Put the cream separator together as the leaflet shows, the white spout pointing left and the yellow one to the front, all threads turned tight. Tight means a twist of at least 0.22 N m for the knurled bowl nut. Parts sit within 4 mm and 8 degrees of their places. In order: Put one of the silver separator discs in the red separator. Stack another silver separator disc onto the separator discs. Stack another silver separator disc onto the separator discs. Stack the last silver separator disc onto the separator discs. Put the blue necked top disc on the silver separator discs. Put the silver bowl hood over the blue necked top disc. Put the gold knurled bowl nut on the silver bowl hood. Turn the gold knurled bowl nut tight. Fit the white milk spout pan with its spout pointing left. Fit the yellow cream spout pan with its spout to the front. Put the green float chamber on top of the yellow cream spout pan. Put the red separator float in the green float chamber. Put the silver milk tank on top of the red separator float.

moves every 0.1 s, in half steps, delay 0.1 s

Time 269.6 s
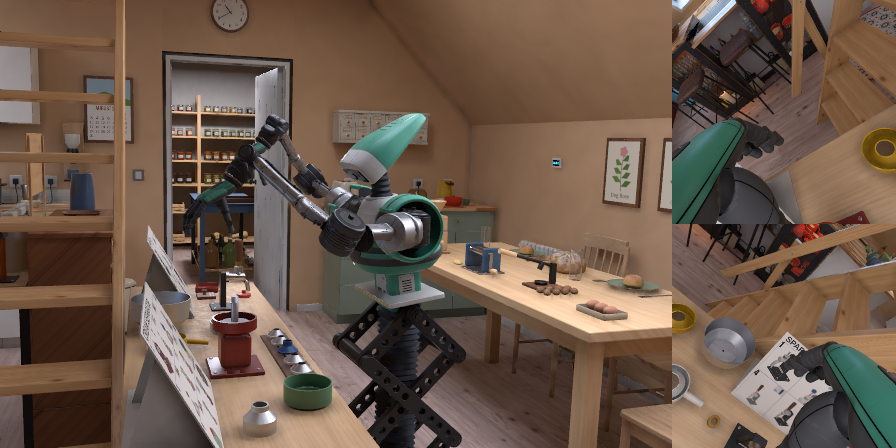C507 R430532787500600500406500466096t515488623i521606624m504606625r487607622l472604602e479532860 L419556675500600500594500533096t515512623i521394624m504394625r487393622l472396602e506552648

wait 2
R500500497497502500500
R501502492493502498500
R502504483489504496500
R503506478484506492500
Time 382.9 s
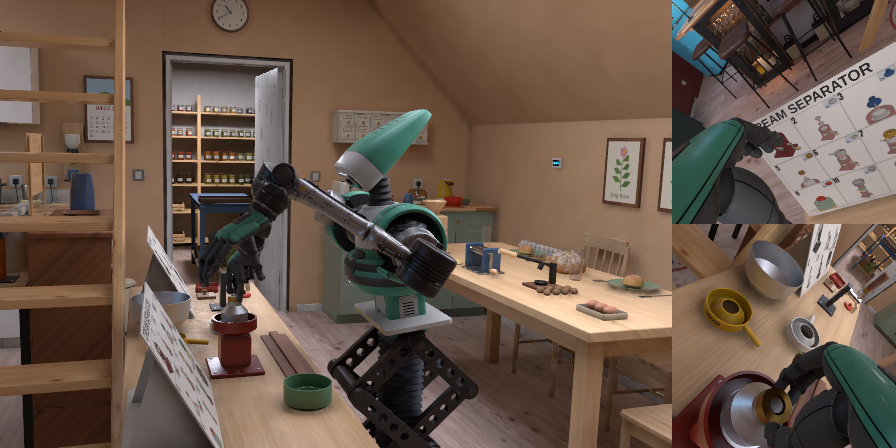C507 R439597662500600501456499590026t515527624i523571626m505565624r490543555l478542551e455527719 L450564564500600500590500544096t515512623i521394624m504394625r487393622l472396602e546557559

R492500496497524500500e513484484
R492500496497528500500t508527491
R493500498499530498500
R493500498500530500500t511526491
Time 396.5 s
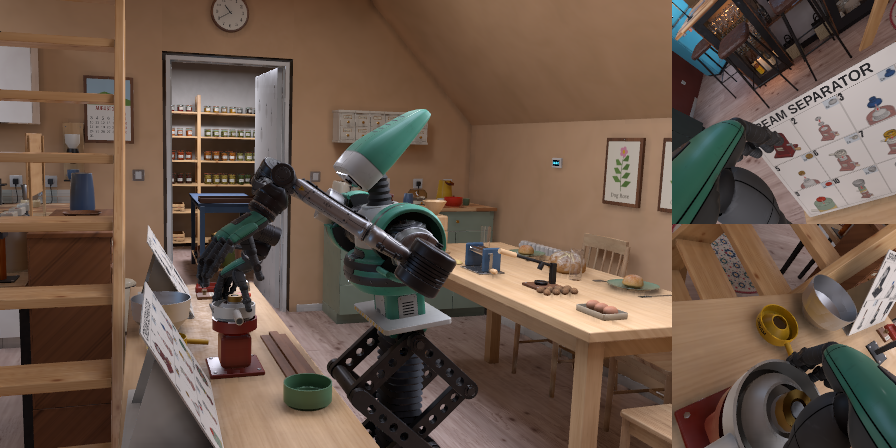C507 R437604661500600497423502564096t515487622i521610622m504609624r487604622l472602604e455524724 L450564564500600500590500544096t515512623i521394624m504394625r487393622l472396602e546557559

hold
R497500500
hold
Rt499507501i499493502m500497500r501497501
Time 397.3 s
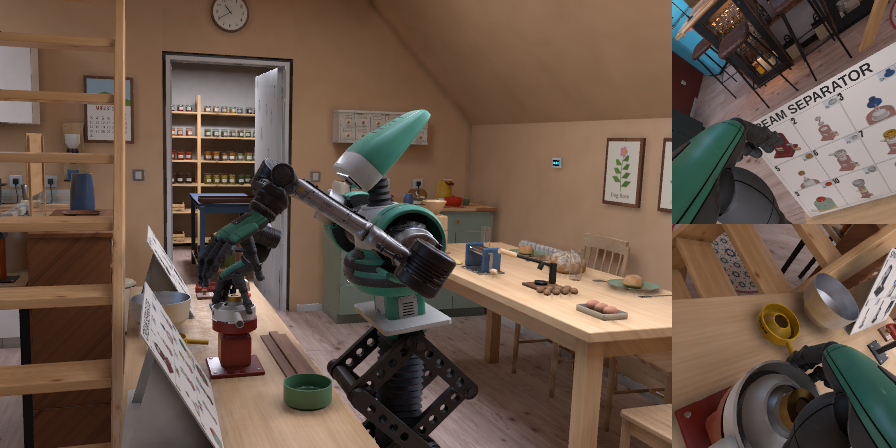C507 R436605661500600497423502564096t514484621i521611622m504609624r487605622l472602604e455524724 L450564564500600500590500544096t515512623i521394624m504394625r487393622l472396602e546557559

R500466500t500499500i500503498m500503498r500503499l500504498
R501450502t500495497i500506495m500507495r500507496l500508495
R501448502t500490494i500508494m500509494r501509495l500511492
R501458502t501494496i500504497m500505497r501508495
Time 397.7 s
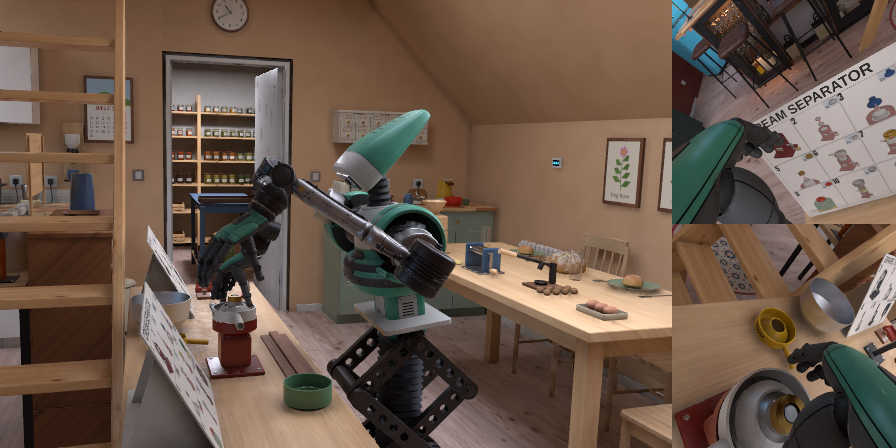C507 R436599661500600497423502564096t514482621i521614620m504613621r487610620l472605602e456522726 L450564564500600500590500544096t515512623i521394624m504394625r487393622l472396602e545557559

R500478500i500500501m500501500
R500494500t500501500m500498501
Ri500498501
hold
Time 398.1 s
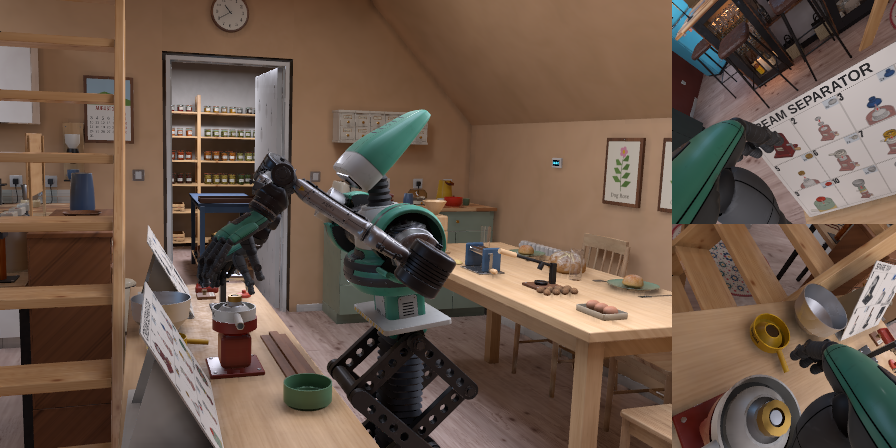C507 R436593661500600497423502564096t515477617i521618618m504618619r488617615l473612597e456520727 L450564564500600500590500544096t515512623i521394624m504394625r487393622l472396602e546557559

hold
R487486510500492500500l499502498
R469474522500480500500
R445474541500464503500e500484571
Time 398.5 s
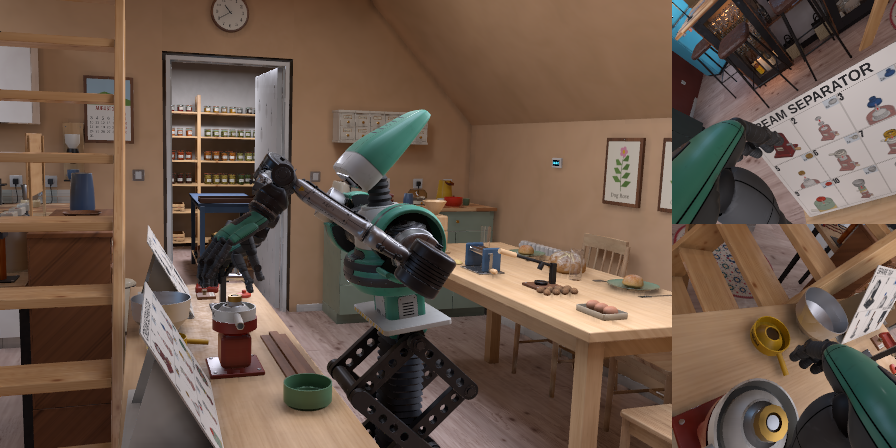C507 R435591662501600497420502561096t515477617i521616618m504617619r488617615l473611597e456520728 L450564564500600500590500544096t515512623i521394624m504394625r487393622l472396602e546557559

R427484555500450503500
R417502563501440502500
R412524567502436503500
R414542565502434503500e500542607
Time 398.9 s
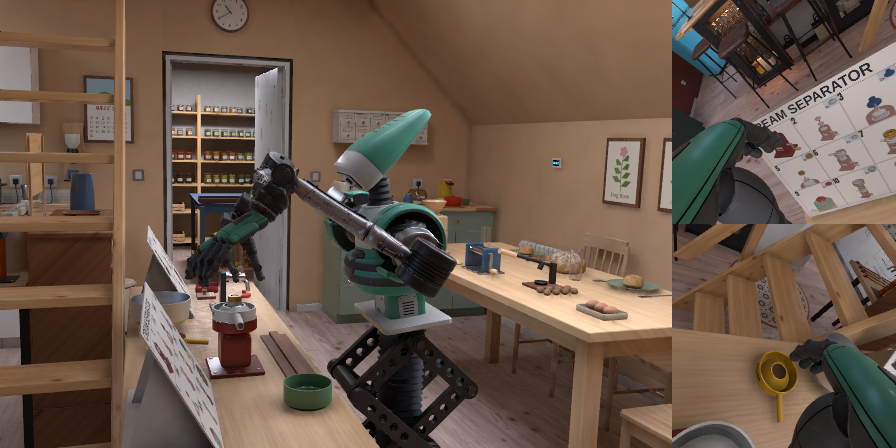C507 R419590674502600498403502526096t515477617i521616618m504617619r488618615l473611598e456519747 L450564564500600500590500544096t515512623i521394624m504394625r487393622l472396602e546556559

R417554563502434503500e506546597
R420562560501434504500e506554582
R423568558501434504500e507556571
R429574556500432503500e505558555
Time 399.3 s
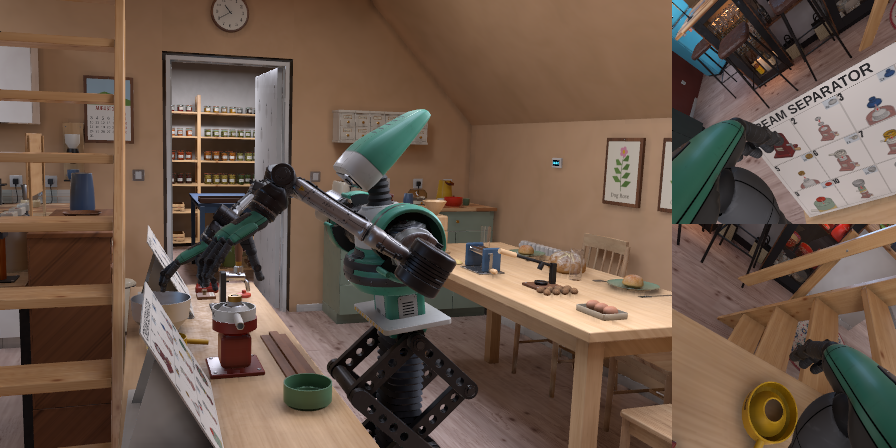C507 R402602686501600500403501477096t515477617i521616618m504617619r488618615l473611598e456529767 L450564564500600500590500544096t515512623i521394624m504394625r487393622l472396602e546557559

R436576551501434502500 L500498500
R445572543500438503500
R452566536500442503500
R464552526498452504500e495562509
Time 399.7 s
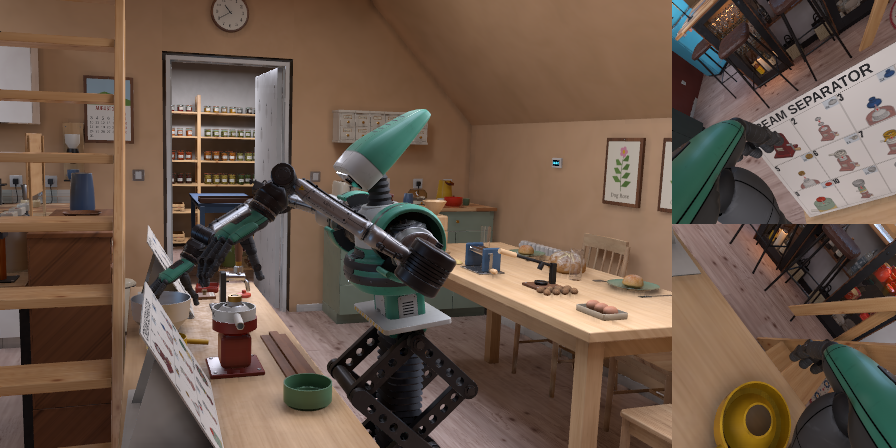C507 R390617696501600501425501434096t515477617i521616618m504617619r488618615l473611598e456541776 L450564564500600500590500544096t515512623i521394624m504394625r487393622l472396602e546556559

R481538515498464504500e494558505
R493522508498478501500e496534501
hold
hold
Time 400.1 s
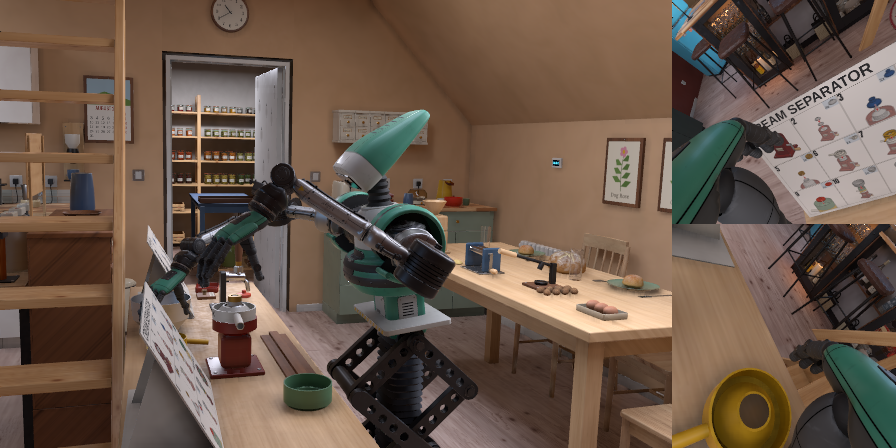C507 R386624699500600499442499418096t515477617i521616618m504617619r488618615l473611598e455552777 L450564564500600500590500544096t515512623i521394624m504394625r487393622l472396602e545557559

hold
R503518495
R504536489
R506550485
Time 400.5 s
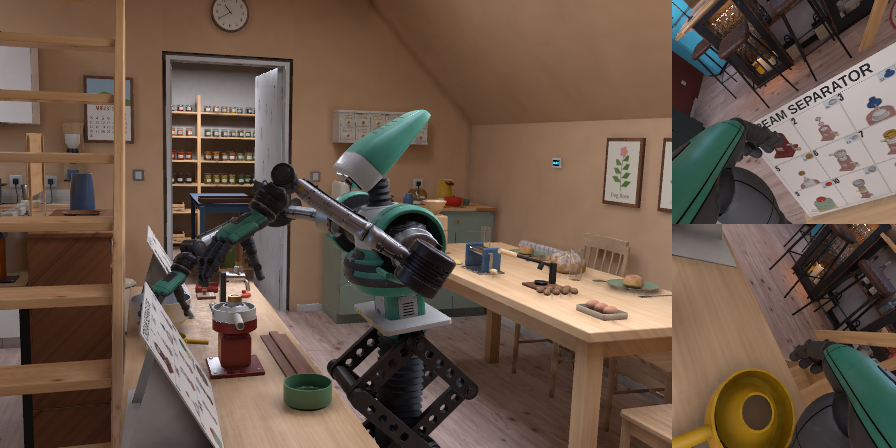C507 R387627698500600499442499418096t515477617i521616618m504617619r488618615l473611598e455552776 L450564564500600500590500544096t515512623i521394624m504394625r487393622l472396602e545557559

R506554485
R505550491501500502500
R503538498
R502520499
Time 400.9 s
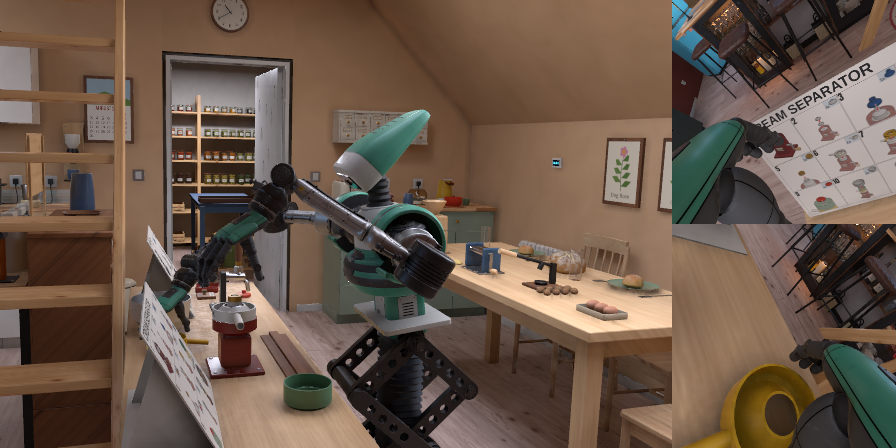C507 R387637695500600500442500418096t515477617i521616618m504617619r488618615l473611598e453557773 L450564564500600500590500544096t515512623i521394624m504394625r487393622l472396602e545557559

R500506500500500500500
hold
hold
Rt500503502i500497502m500497502r500497502l499493505
Rt500508505i500492505m500492505r500492505l500490506
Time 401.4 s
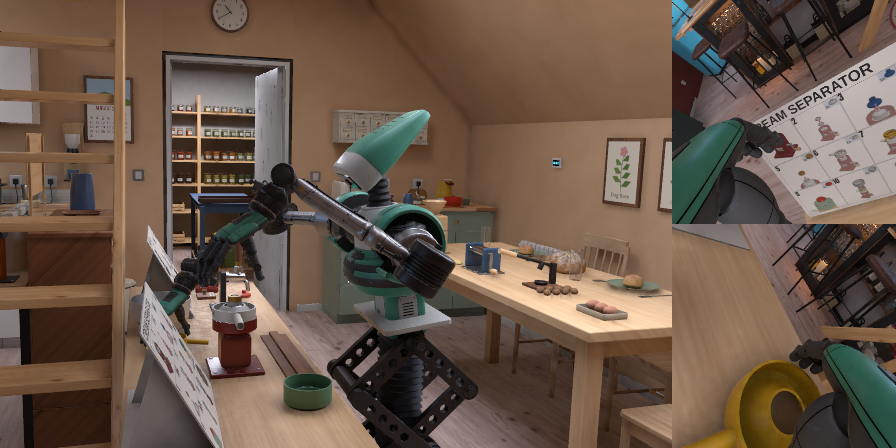C507 R387639695500600500442500418096t515477617i521616618m504617619r488617615l472611598e453558772 L450564564500600500590500544096t515512623i521394624m504394625r487393622l472396602e545557559

Rt500512506i500488507m500488506r500488506l500492505
Rt500511504i500488505m500488504r500488504l500496502
Rt501504501i500498500m500499500r500494502l499503499
Rt500510503i500498500m500501499
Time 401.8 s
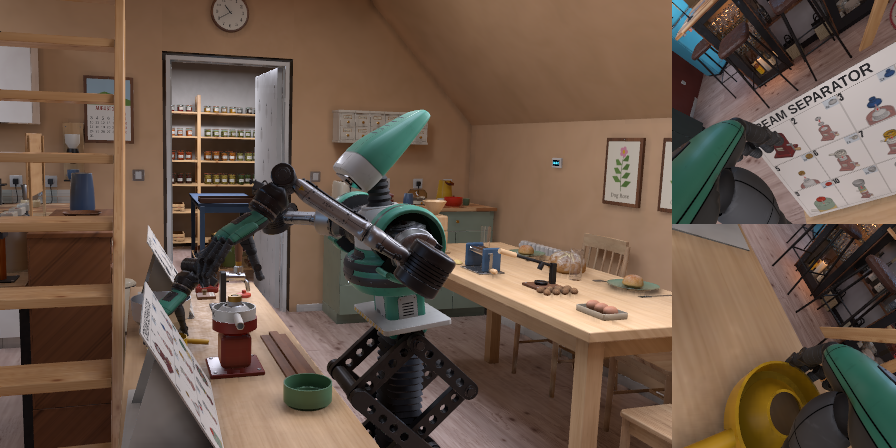C507 R387639695500600500442500418096t515483621i521607623m504607624r488605621l473598605e453558772 L450564564500600500590500544096t515512623i521394624m504394625r487393622l472396602e545557559

Rt500517505i500496502m500500499
Rt499519505i499492503m500496501r500497501
Ri499490503
Rt499517504
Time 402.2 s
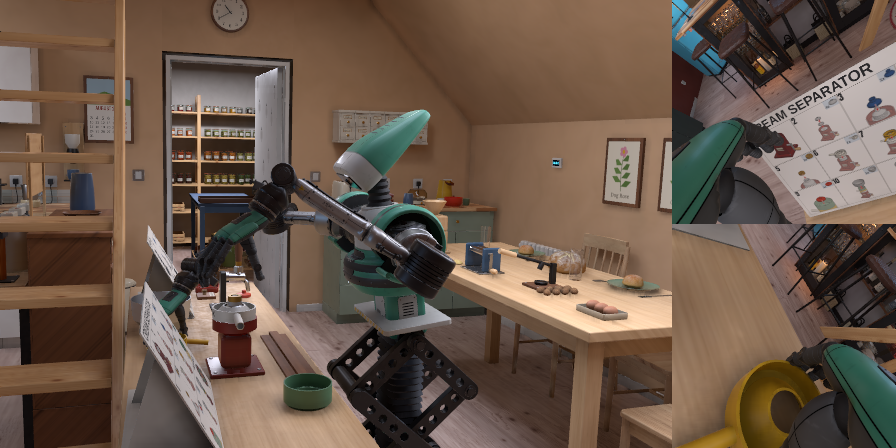C507 R387639695500600500442500418096t515486622i521609623m504610624r487607621l472601604e453558773 L450564564500600500590500544096t515512623i521394624m504394625r487393622l472396602e545557559

R500496500
R502474499
R505446496e505474509
R519416488500498500500e510458515
R535396477500496500500e514448517
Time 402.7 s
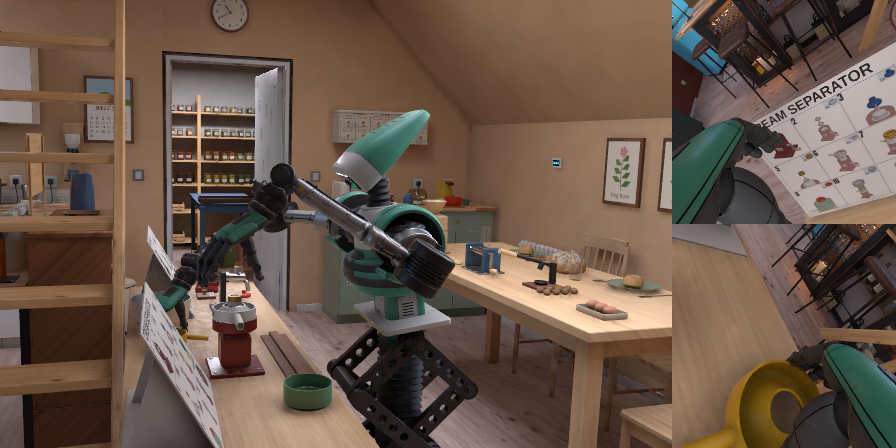C507 R388634695500600500442500418096t515486622i521609623m504610624r487606621l472601604e453555774 L450564564500600500590500544096t515512623i521394624m504394625r487393622l472396602e545557559

R551390468e516446518
R560390460499496498500e516448513
R569400458
R571400454500496500500
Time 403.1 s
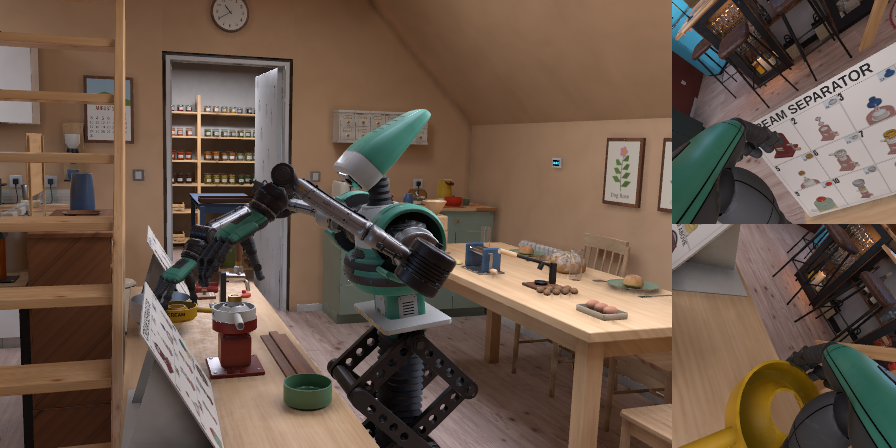C507 R398611689500600500444500417096t515486622i521609623m504610624r487606621l472601604e457544777 L450564564500600500590500544096t515512623i521394624m504394625r487393622l472396602e546557559

R574406452500496500500
R582410448499496498500t498517504m501495501e510452490
R588422443500496497500
R593434440500496497500
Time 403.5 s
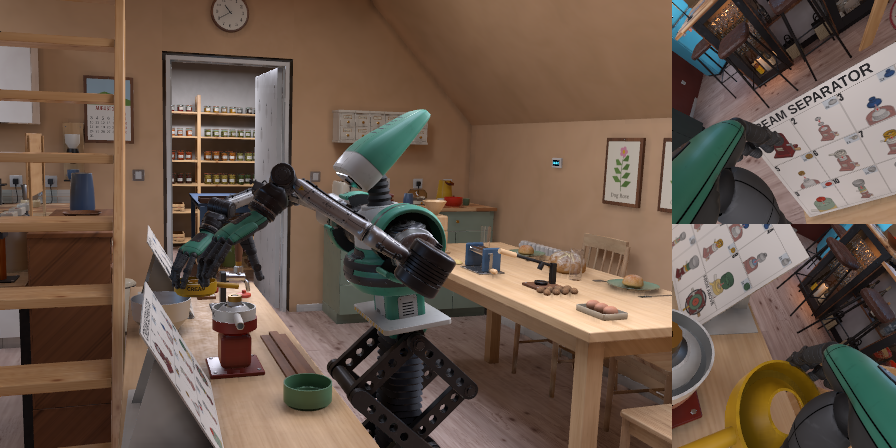C507 R414591679499600500446499416096t515486622i521608623m504609624r487606621l472601604e459535777 L450564564500600500590500544096t515512623i521394624m504394625r487393622l472396602e545557559

R595460440499496498500
R591484444500496500500
R571508454e494476467
R546520468499498498500e495486474
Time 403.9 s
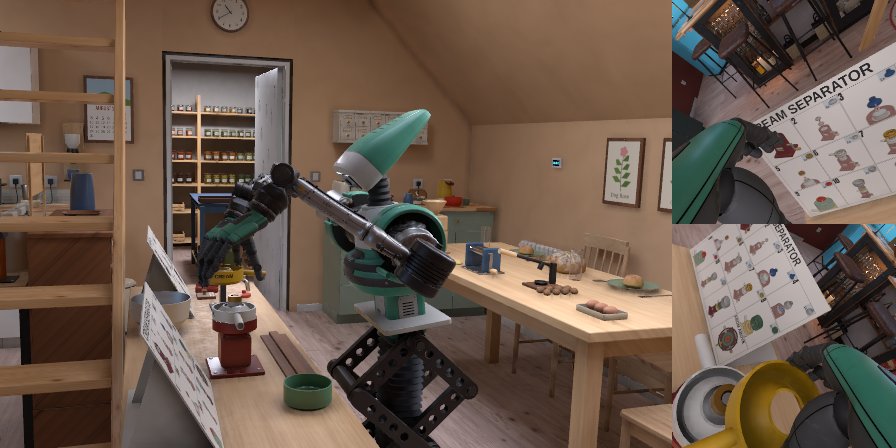C507 R433582666500600500448500414096t514486622i521608623m504609624r487606621l472601604e459527771 L450564564500600500590500544096t515512623i521394624m504394625r487393622l472396602e545557559

R522518485
R508508497
R501500502
hold
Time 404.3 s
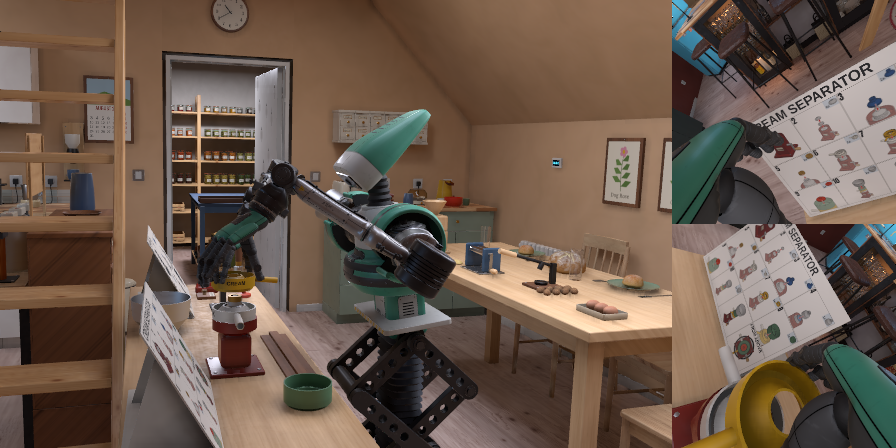C507 R439586662500600500449500414096t514486622i521608623m504609624r487606621l472601604e458525768 L450564564500600500590500544096t515512623i521394624m504394625r487393622l472396602e545557559

hold
hold
R503514495501500502500t500516504i499492503r501495501
R507530489504500502500
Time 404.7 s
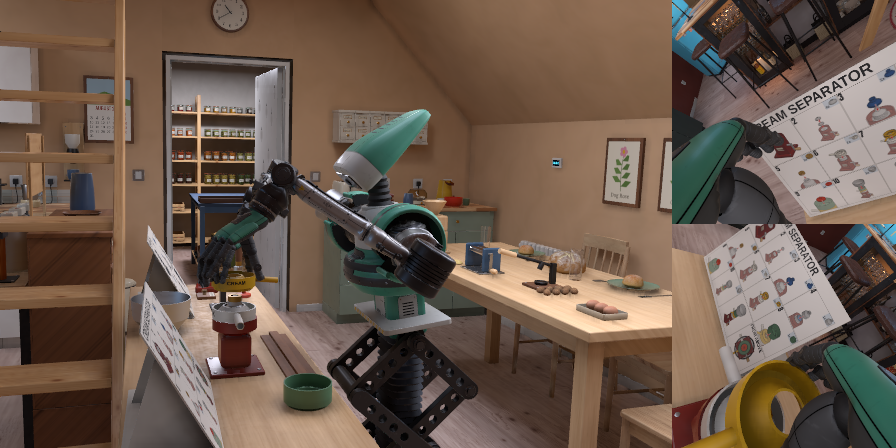C507 R439586662500600500449500414096t514486622i521608623m504609624r487606621l472601604e458525768 L450564564500600500590500544096t515512623i521394624m504394625r487393622l472396602e546557559

R507544489504500502500
R503548495
R500540500
R500528500e496502495
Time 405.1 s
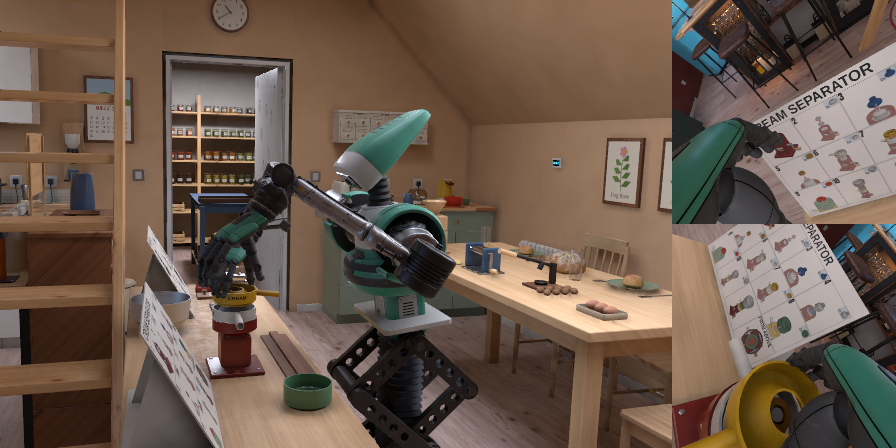C507 R441595661499600502449501414096t514486622i521609623m504609624r488606621l472601604e456527764 L450564564500600500590500544096t515512623i521394624m504394625r487393622l472396602e546557559

R502520499
R502514499
R502508499
hold
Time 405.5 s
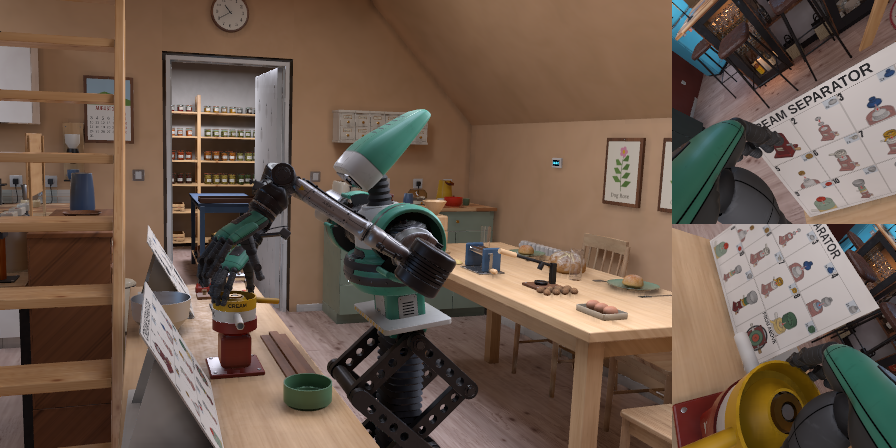C507 R441599660499600502449501414096t514486622i521609623m504609624r488606621l472601604e455528763 L450564564500600500590500544096t515512623i521394624m504394625r487393622l472396602e546557559

hold
Rt499512503i499493502m500497500r500497501
R501498502t500504501i500498501m500499500r500499500l500501500
Rt500499500i500501500m500501500r500501500
R500492500t500499499i500501499m500501499r500501500
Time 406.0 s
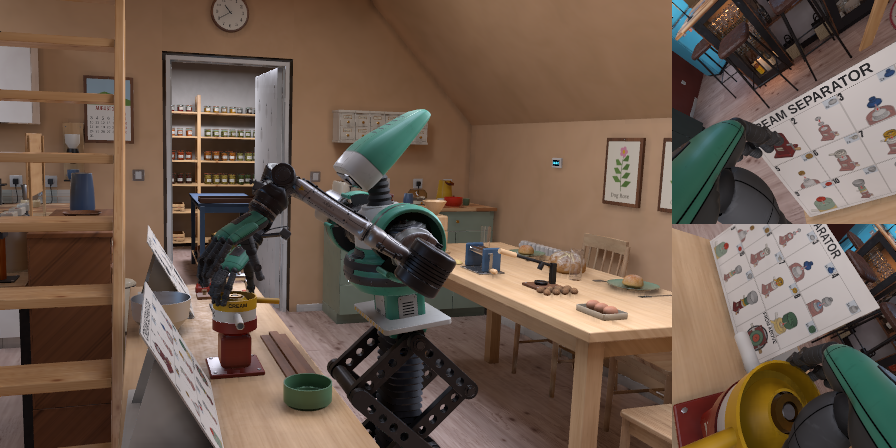C507 R441599661499600501449501414096t515485622i521610622m504610623r487607621l472602604e455528763 L450564564500600500590500544096t515512623i521394624m504394625r487393622l472396602e546557559

R500472500t500499499i500501499m500502499r500502500l500502499
R500454500t500498499i500503498m500503498r500503499l500502499
R500448500t500494496i500509495m500506496r500507496l500506496
R501452502t500493496i500512493r500509494l501508494
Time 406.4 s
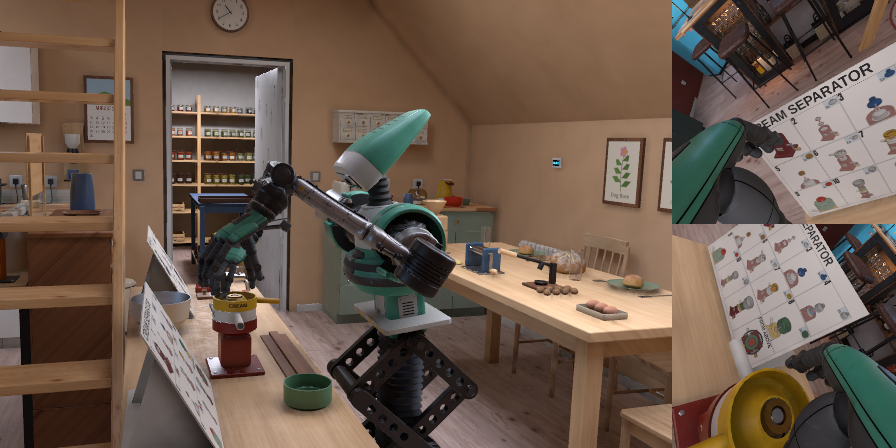C507 R441593660499600502449501414096t515483621i521608623m504612622r487609621l472604602e456526764 L450564564500600500590500544096t515512623i521394624m504394625r487393622l472396602e546557559

R501470502i500510494m500503498
Rt500498499i500506496r500503498
Ri501504497
Rl499504497
hold
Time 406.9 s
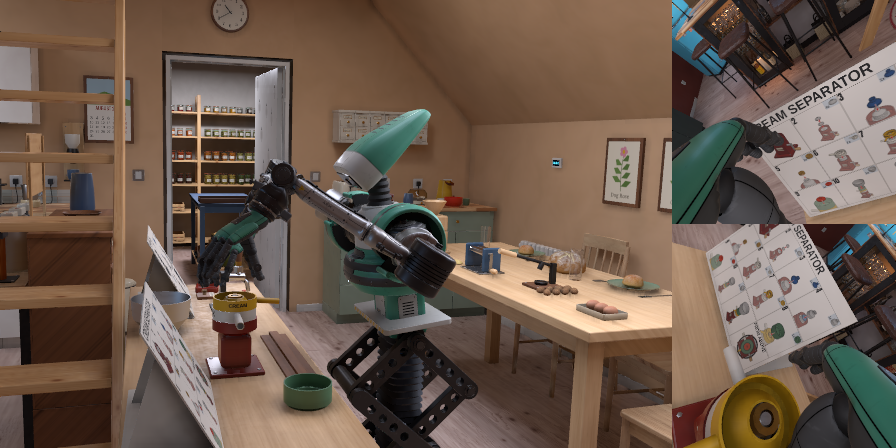C507 R441588661499600502449501414096t515477617i521615620m504616619r487617615l473609599e457525765 L450564564500600500590500544096t515512623i521394624m504394625r487393622l472396602e546557559

Ri500504497
Ri500504497l499504497 Lt500501500i500498500
Ri500504497 Lt500507497i500492496m500495498r500498499
Ri500504497 Lt498514492i500486492m500487492r500491495l499495497
Ri500504497 Lt500519488i500481487m500484489r500488492l499491494
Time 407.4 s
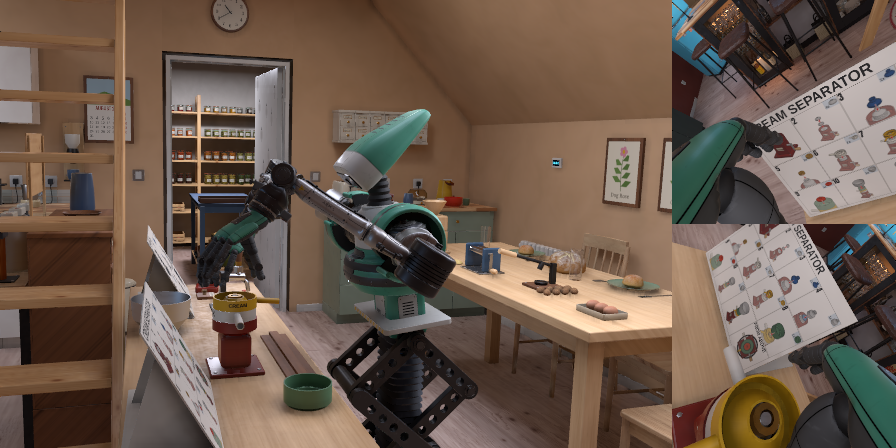C507 R441588661499600502449501414096t515477617i521615620m504616619r487617615l472613596e457525765 L450564564500600500590500544096t515516622i521391623m504391624r487392621l472395602e546557559

Ri500504497 Lt500517488i500481486m500485489r500481486l498484486
Ri500504497 Lt500511490i500489490l498484485
Ri500503497 Lt500505495i500494494m500492494r500490492
Ri500503497 Lt500501497
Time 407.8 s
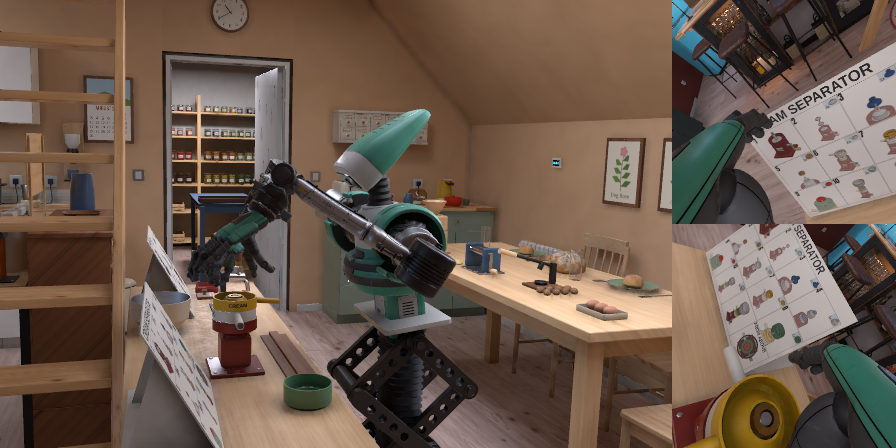C507 R441588661499600502449501414096t515477617i521615620m504616619r487617615l472614595e457525765 L450564564500600500590500544096t514536608i521372609m504374612r487372607l470379588e546557559

Ri500504497 Lm500497497r500498498l500497496
R494494512500502500500i501504497 L504504505500510500500t500495505i500509507m500508506r500506506l502505505
R482488535500504500500e514500534 L510514513500530500500t500489510i500514511m500513510r500512510l502509509
R470478565500508500500e526506559 L523530525500550500500t500489509i500512509m500512509r500512509l501505506
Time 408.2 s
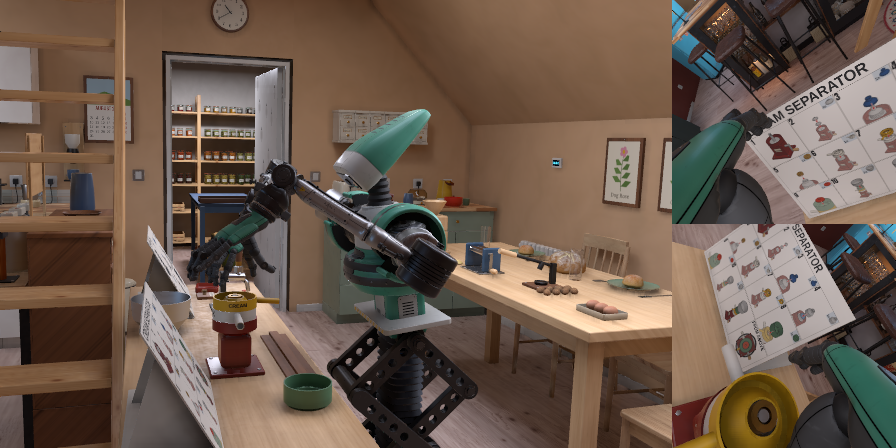C507 R440587662499600502448501415096t515477617i521615620m504616619r487617615l472614595e458525766 L450565565500600500592500539096t515534609i521375612m504374612r487373608l471381590e546556559

R462472597500512500500e538518584 L538550539500562500500t500491506m500505504r500506504l500503503
R459470616500514500500e548532597 L549566553500568500500t501497502i500503501m500501500r500503502
R462470627500516500500e558540597 L557578562500572500500t501490504i500509503m500504500r500501501
R465474630502518499500e563546590 L560586567502572499500t500504497i500499500m500501501
